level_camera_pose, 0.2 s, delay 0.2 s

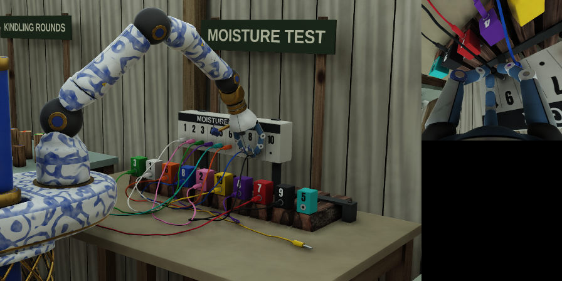R 136 382 1911, 34 91 24, 19 -32 93, 11, tips 0 -12 145, 17 9 147, -9 1 143. Base. Camera 1364, 0 18 98, 100 -1 0
R534596728534591524519468593011t500500500i500500500m500500500 B500500500

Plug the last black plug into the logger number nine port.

R532596726551574544511444582015t500496500i501500499m497503501
